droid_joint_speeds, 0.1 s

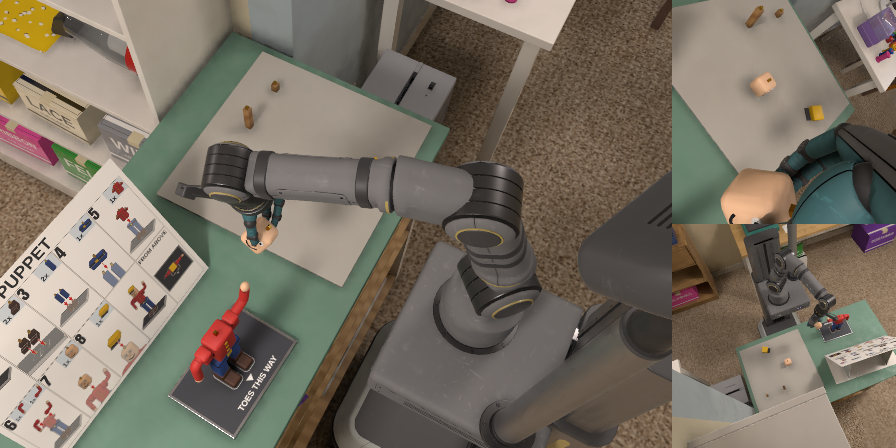R joints -45 11 -28 92 -9 88 102, 415 106 256, -15 34 -93, 6 -93 -35, 34, tips 13 16 105, 18 62 105, 4 62 105. Torso joints 568. Base. Camera 124 475 1198, 18 -41 -89, -88 -47 3

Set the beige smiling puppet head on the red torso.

[-0.29, -0.13, 0.26, -0.13, -0.47, -0.06, -0.44, 0.77, -0.001, 0.013, -0.006, 0.000, 0.000, 0.000, 0.000, 0.000, 0.000, 0.000, 0.000, 0.000, 0.00]
